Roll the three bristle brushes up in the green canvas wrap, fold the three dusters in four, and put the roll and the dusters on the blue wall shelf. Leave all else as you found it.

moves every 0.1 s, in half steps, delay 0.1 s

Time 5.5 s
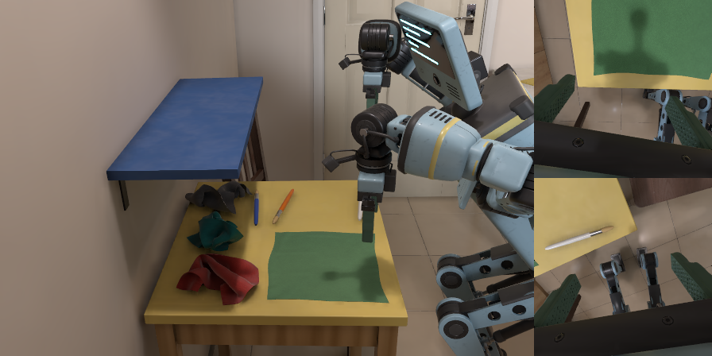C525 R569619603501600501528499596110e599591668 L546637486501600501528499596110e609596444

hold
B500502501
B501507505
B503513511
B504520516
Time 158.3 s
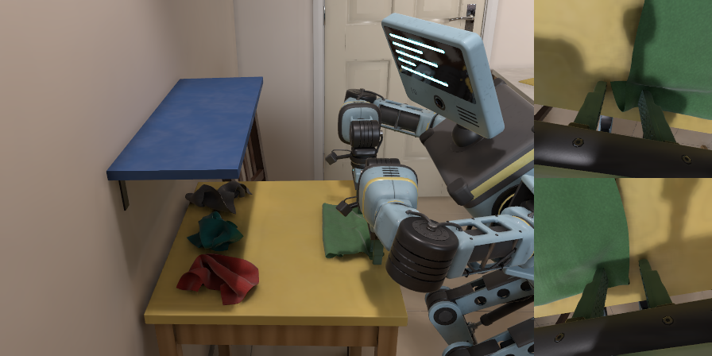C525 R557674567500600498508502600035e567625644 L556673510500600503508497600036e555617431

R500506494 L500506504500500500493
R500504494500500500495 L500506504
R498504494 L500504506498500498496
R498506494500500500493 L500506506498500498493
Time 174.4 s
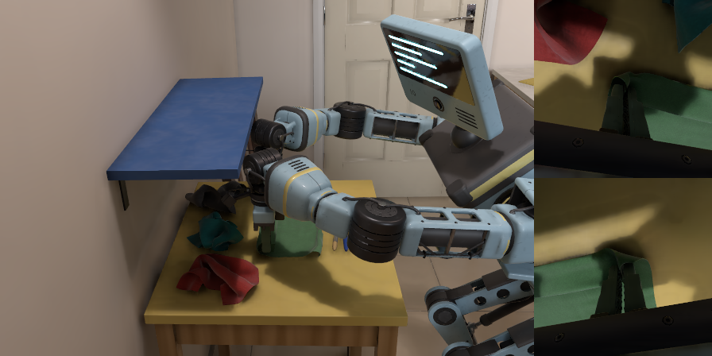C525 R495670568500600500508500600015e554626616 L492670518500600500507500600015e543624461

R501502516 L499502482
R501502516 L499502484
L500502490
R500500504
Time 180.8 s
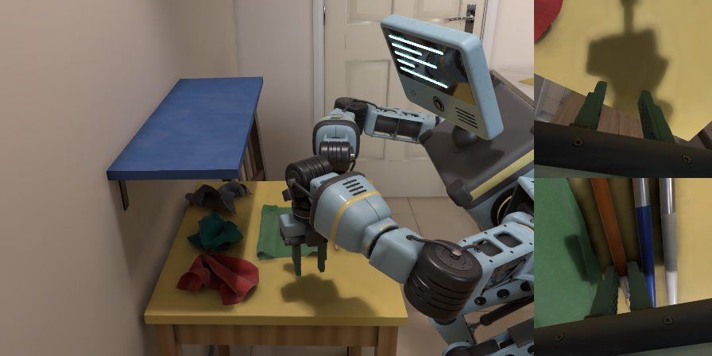C525 R533673534500600500600500501013e554620608 L514659479500600499598500518040e561622420

hold
R498488502500500500497
R494476502500502500500
R486470501
R478472501500502500500
R460478502500504500500
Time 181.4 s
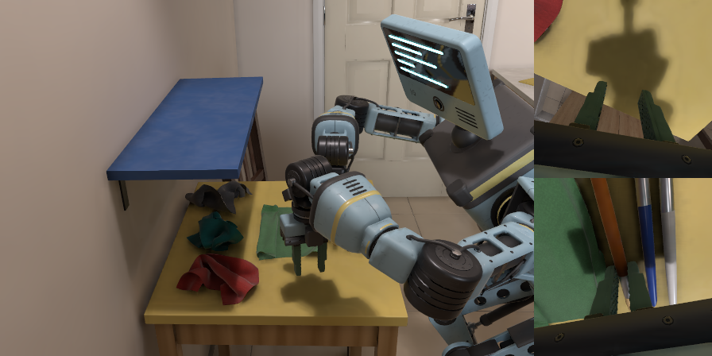C525 R531668534500600500600500500013e554618607 L514659479500600499598500518040e561622420

R444486504500504500500
R436494505
R436502503500502500500
R436510503500504500500
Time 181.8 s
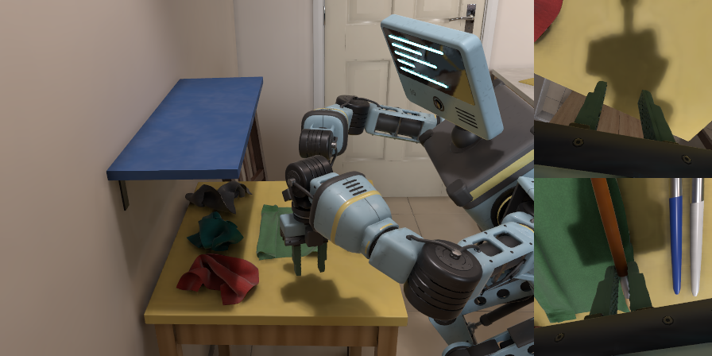C525 R519666535500600500600500498013e553618603 L514659479500600499598500518040e560622420

R440516504
R454522504
R470524501
R484524501
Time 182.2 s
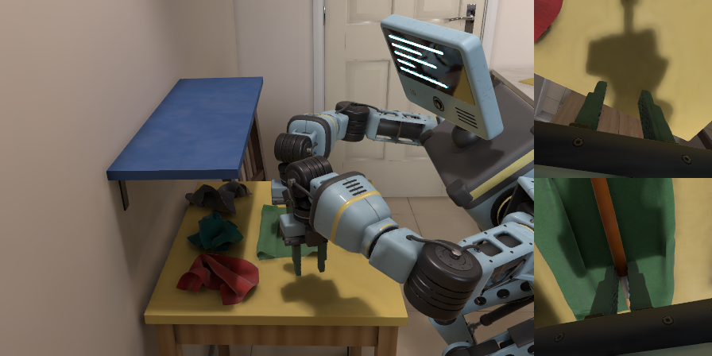C525 R509669535501600500600499496013e553620598 L514659479500600499598500518040e560622420

R492520500
R496512500
hold
hold
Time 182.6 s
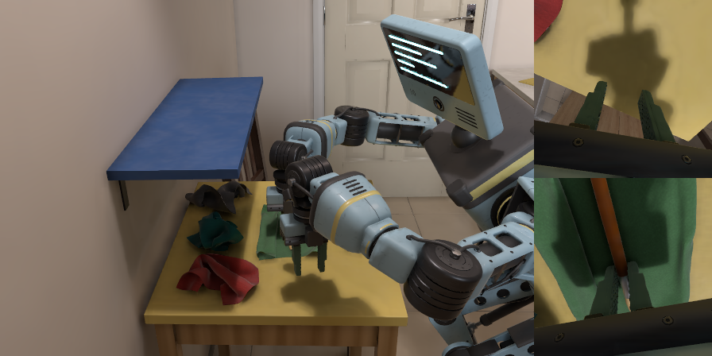C525 R507673535500600500600500496013e552623597 L514659479500600499598500518040e561622420

hold
R500500500500502500508
hold
hold
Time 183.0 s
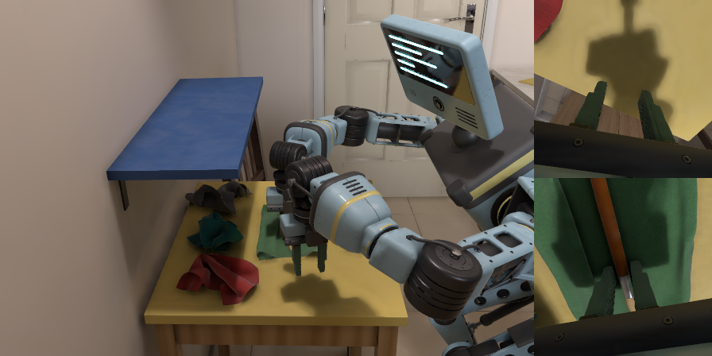C525 R507673535500600500600500496021e552623597 L514659479500600499598500518040e561622420

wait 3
R500486500
R502472500
R508464500
R518468499
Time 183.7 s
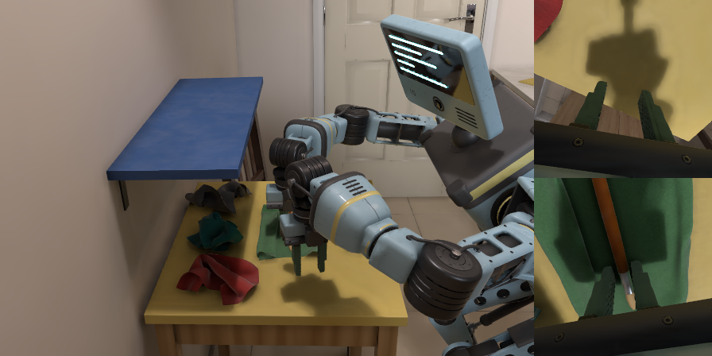C525 R507669535500600500600500496021e553620597 L514659479500600499598500518040e561622420

R544472498e505476524
R570478497500502500500e505474534
R582488495500504500500
R580496495
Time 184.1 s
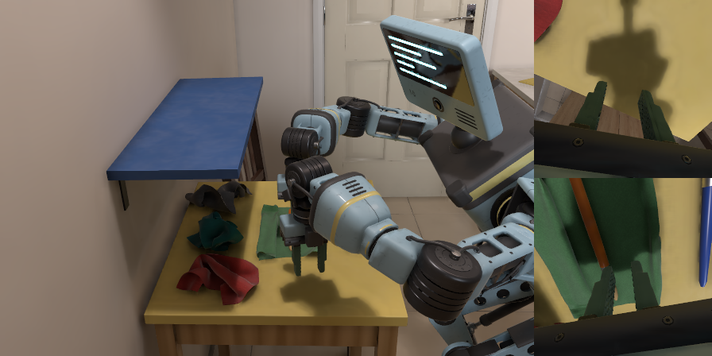C525 R518664535500600500600500495021e554616604 L514658479500600499598500518040e561622420

R578504495500502500500
R574506495
R562506496
R548510498500502498500
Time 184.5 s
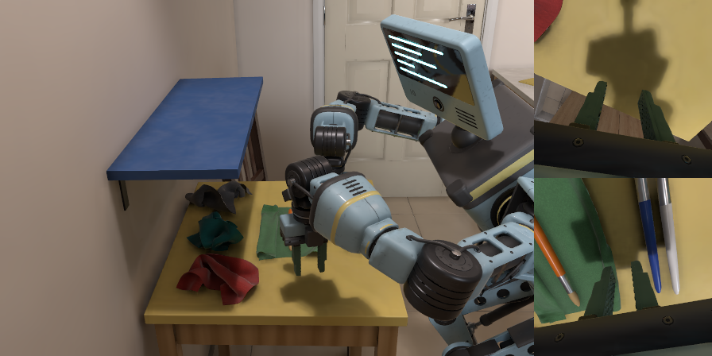C525 R534664534499600500600501493021e555615608 L514659479500600499598500518040e560622420

R532514499
R518516497
R508512498
hold
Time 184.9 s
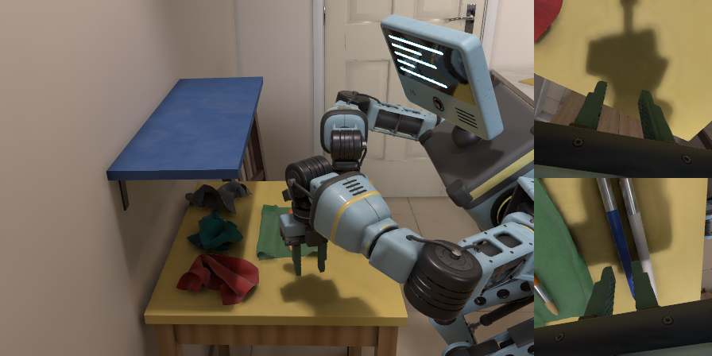C525 R540667534500600500600500492021e555616609 L514659479500600499598500518040e560622420

hold
hold
R500504500
R498508500
R498512500
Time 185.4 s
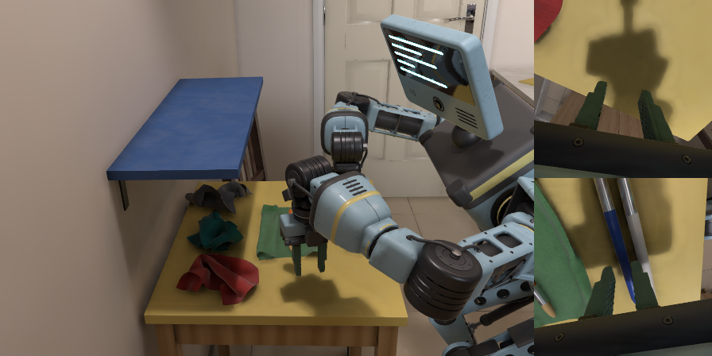C525 R540668533500600500600500492021e555616609 L514659479500600499598500518040e560622420

R498516500
R498518500
R500518500
R500514500
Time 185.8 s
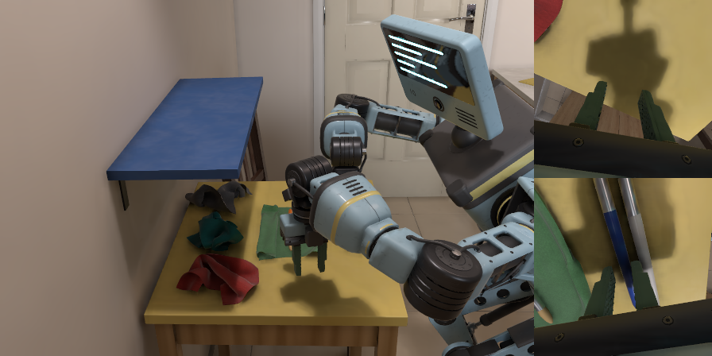C525 R540671533500600500600500492021e554618609 L514659479500600499598500518040e560622420

R500510500
hold
hold
hold
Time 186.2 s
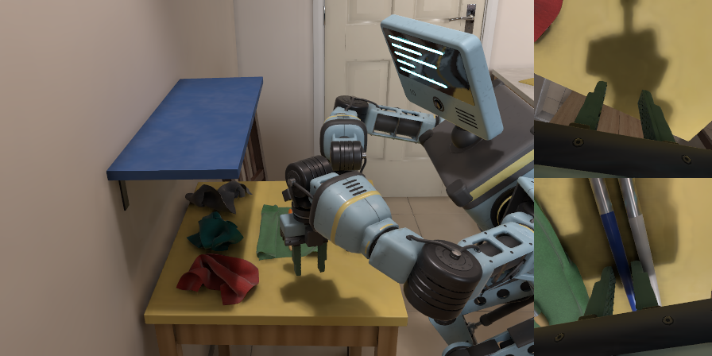C525 R540673533500600500600500492021e554619609 L514659479500600499598500518040e560622420

R500500500500500500497
hold
R500500500500500500497
hold
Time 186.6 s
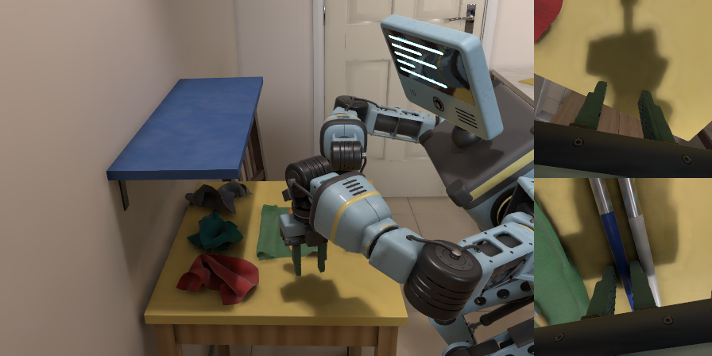C525 R540673533500600500600500492015e554619609 L514659479500600499598500518040e560622420

R500500500500500500497
hold
R500500500500500500497
hold
R500500500500500500497
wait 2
R498488500500500500497
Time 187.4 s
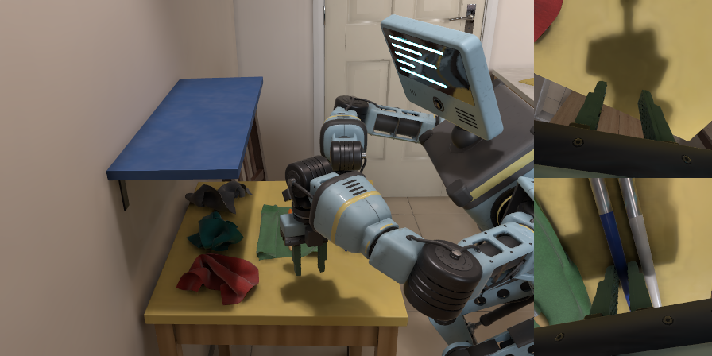C525 R540673533500600500600500492013e554619609 L514659479500600499598500518040e560622420

R494476500
R488470500
R478472501
R460478504502498500500
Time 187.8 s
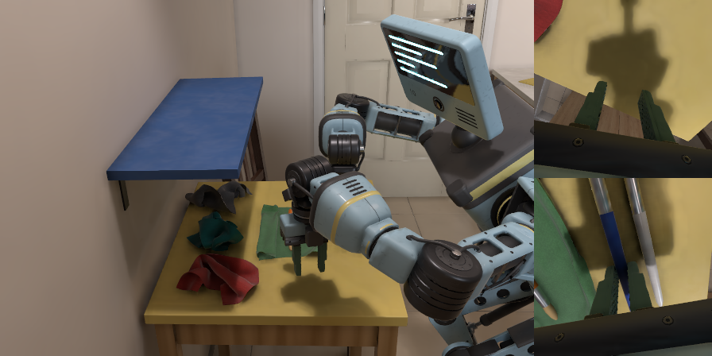C525 R537668534500600500600500492013e554617609 L514659479500600499598500518040e560622420

R442484504
R434492505500496500500
R434500505
R434510505e497506480
